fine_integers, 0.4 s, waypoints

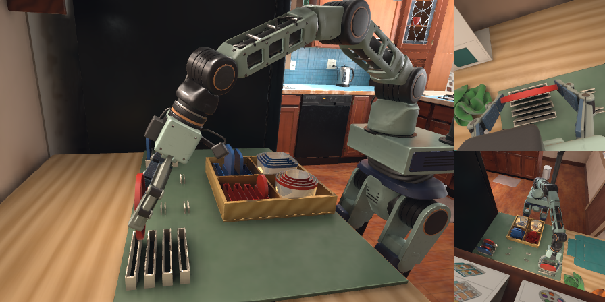R 773 273 129, 47 0 -88, 0 -100 0, 120. Base. Camera 718 786 408, -20 -93 -32, -98 19 4
77261,27313,12944,-30466,-9,-7591,11991,0,0,0

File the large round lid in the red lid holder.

65508,16842,15000,-30498,-65,-7590,11246,-1,-1,0
